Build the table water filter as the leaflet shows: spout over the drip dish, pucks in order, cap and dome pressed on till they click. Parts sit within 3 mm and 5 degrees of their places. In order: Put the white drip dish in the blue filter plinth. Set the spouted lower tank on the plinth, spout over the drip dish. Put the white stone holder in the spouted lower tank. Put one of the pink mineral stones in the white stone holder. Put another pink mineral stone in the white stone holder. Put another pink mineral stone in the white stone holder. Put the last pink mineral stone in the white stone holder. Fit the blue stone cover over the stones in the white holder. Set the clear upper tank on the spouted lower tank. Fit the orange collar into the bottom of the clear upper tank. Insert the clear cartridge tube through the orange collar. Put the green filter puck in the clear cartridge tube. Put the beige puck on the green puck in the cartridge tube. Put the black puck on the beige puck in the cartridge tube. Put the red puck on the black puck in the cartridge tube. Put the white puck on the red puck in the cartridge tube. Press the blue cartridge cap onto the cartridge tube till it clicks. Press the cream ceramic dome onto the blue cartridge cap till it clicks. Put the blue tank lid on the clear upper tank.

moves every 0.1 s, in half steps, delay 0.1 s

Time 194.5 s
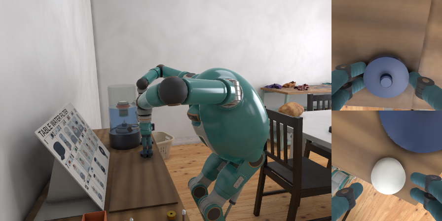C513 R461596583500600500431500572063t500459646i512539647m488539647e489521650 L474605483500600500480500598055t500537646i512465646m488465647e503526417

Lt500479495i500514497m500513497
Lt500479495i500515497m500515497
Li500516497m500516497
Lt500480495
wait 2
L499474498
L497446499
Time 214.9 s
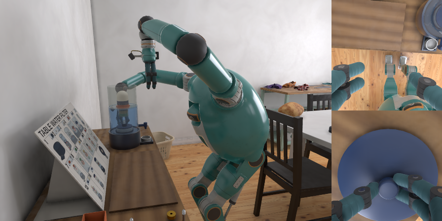C513 R429597576500600500431500572017t500483645i512517646m488518646e473525634 L481526478500600500479500598059t500539645i512463646m488462646e518495418

R501398502
R501390502e513458504
R500390500e510456497
R500390500500500500500
R500390500
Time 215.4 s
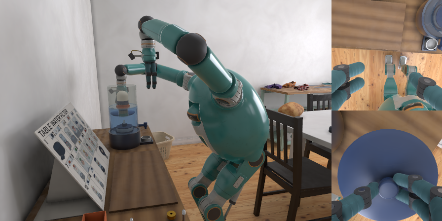C513 R429569576499600499431500572017t500483645i512517646m488518646e476515635 L481526478500600500479500598059t500539645i512463646m488462646e518495418

R500390500498502501500
R502390495499500503500
R505394484500500504500
R508398471499500507500e498458470
R512402458497500511500e499456467
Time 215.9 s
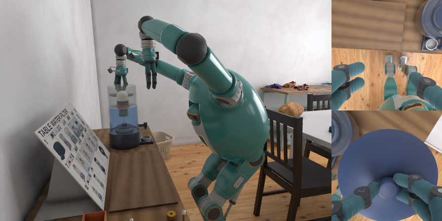C513 R430540573495600497431499572017t500483645i512517646m488518646e476505630 L481526478500600500479500598059t500539645i512463646m488462646e518495418

R516406447496500513500e496460462
R516412438496500513500e494460454
R517422433497500511500e493460447
R521444418495500507500e490466440
R524468402e487474435
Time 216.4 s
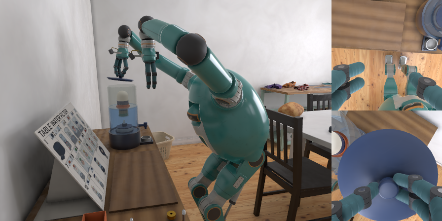C513 R434518555485599493431495572017t500483645i512517646m488518646e474495617 L481526478500600500479500598059t500539645i512463646m488462646e518495418

R525488395496500502500e483482428
R525498395496500500500e487482426
R523508396498500496500
R523510401501500493500
R516520431504500487500
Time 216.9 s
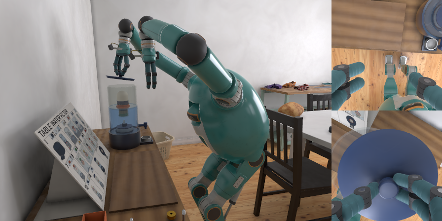C513 R440518527487599492431497573017t500483645i512517646m488518646e470491595 L481526478500600500479500598059t500539645i512463646m488462646e518495418

R507528465506500486500
R501520488504500491500
hold
hold
hold
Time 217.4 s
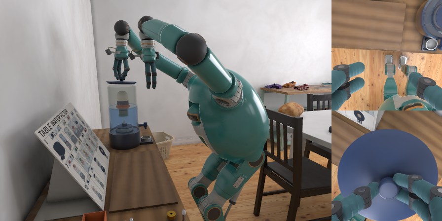C513 R441522523494600495431500573017t500483645i512517646m488518646e469493589 L481526478500600500479500598059t500539645i512463646m488462646e518495418

R498504501502500499500
R497508499
R497510499
R500508500
R501508502
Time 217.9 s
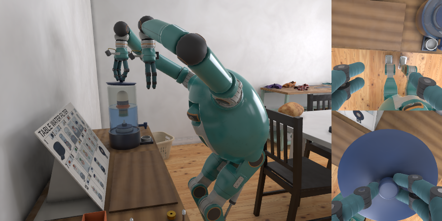C513 R441523522495600496431499572017t500483645i512517646m488518646e469493589 L481526478500600500479500598059t500539645i512463646m488462646e518495418

R501508502
R500508500504500498500e503496496
R499508498506500495500e504492487
R498506496507500492500e504494482
R496506497506500495500
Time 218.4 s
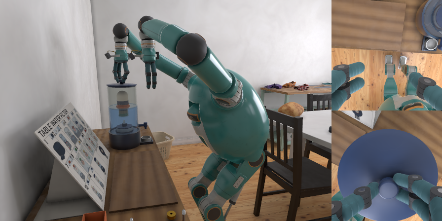C513 R441526522498600499431499572017t500483645i512517646m488518646e469493587 L481526478500600500479500598059t500539645i512463646m488462646e518495418

R499504498
R500502500502500499500
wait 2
Rt500513495i500489496m500488496
Rt500505499i500496499m500496499
Rt500499500i500501500m500501500
Rt500498500i500502500m500502500
Rt500497500i500503500m500503500
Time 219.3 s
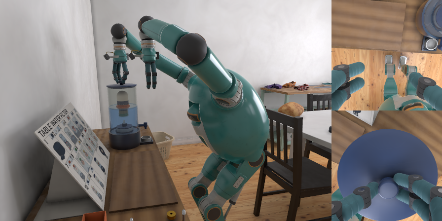C513 R441526522499600501431499572021t500481645i512518647m488520647e469493586 L481526478500600500479500598059t500539645i512463646m488462646e518495418

Rt500496500i500504500m500504500
Rt500495500i500506500m500505500
Ri500504500m500503500
hold
Rt500499500
Rt500499500
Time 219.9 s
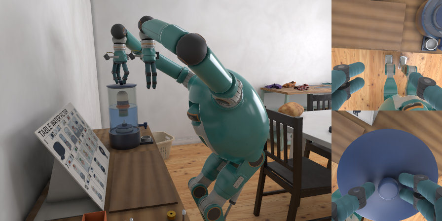C513 R441526522499600501431499572033t500475645i512524647m488524647e469493586 L481526478500600500479500598059t500539645i512463646m488462646e518495418

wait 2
R503484505495500507500e509484518
R508470516491500513500
R519464546490500516500
R528470576491500513500t500496500i500505500m500504500
R533484591496500509500t500487500i500513500m500513500
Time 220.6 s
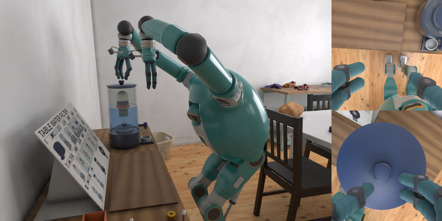C513 R444520531489599495431496573035t500474645i512525647m488525647e472489600 L481526477500600500479500598059t500539645i512463646m488462646e518495418

R535500594t500487500i500513500m500513500
R535514594501500497500
R533522595502500495500e530518590
R532528594504500494500e535520586
R533532591504500494500
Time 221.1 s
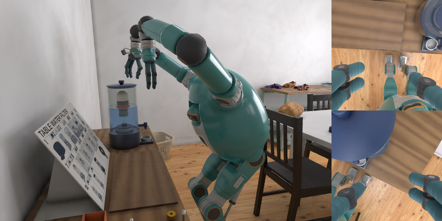C513 R454523557489599495431496573060t500461645i512538647m488538647e480493625 L481526478500600500479500598059t500539645i512463646m488462646e518495418

R533536591505500493500
R532538589504500491500
R530538590503500492500
R530540590503500492500
R532540589504500491500
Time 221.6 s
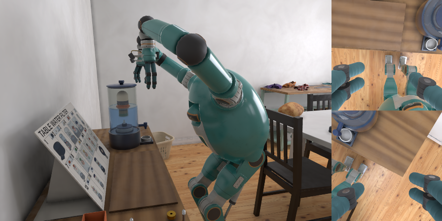C513 R463534581495600497431498573060t500461645i512538647m488538647e493503646 L481526478500600500479500598059t500539645i512463646m488462646e518495418

R530538586504500491500
R525532570
R517524552503500496500
R510512529
R503504510501500497500
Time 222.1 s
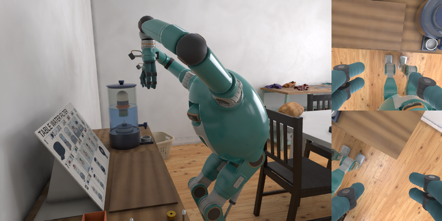C513 R469541598500600500431500573060t500461645i512538647m488538647e506509657 L481526478500600500479500598059t500539645i512463646m488462646e518495418

hold
hold
hold
hold
hold
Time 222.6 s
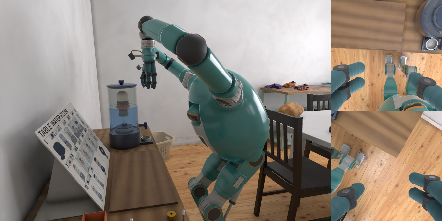C513 R469541598500600500431500573060t500461645i512538647m488538647e506509657 L481526478500600500479500598059t500539645i512463646m488462646e518495418

hold
hold
hold
hold
hold
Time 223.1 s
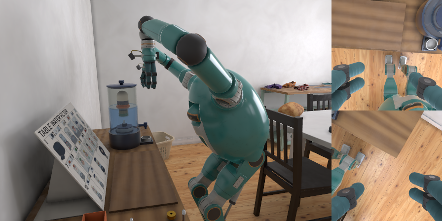C513 R469541598500600500431500573060t500461645i512538647m488538647e506509657 L481526478500600500479500598059t500539645i512463646m488462646e518495418

done
